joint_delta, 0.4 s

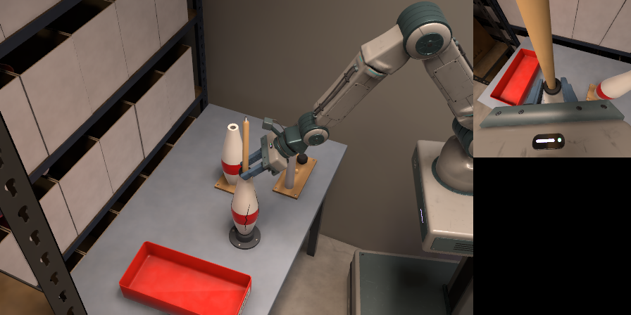R joints -14 31 -5 119 -6 -21 7, 655 104 304, 75 13 -65, 17 -98 0, 35. Torso joints 560. Base. Camera 531 1066 1325, 11 -70 -71, -99 -15 -1

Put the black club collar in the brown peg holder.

R501482502499498519501490 B500500500
